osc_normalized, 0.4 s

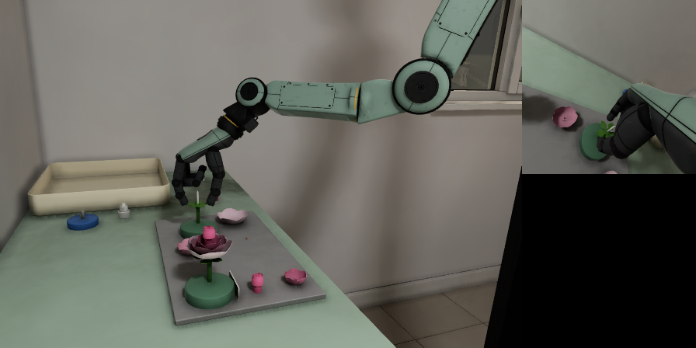R 648 -117 99, 2 8 -100, 100 8 2, 23, tips 19 27 149, 19 86 150, 8 52 89, -14 49 80. Camera 510 713 387, -1 -96 -26, -100 0 2

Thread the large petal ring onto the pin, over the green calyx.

[0.001, -0.001, 0.163, 0.000, 0.000, 0.000, 0.59, 0.000, 0.000, 0.000, 0.000, 0.000, 0.000, 0.000, 0.000, 0.000, 0.000, 0.000, 0.000]
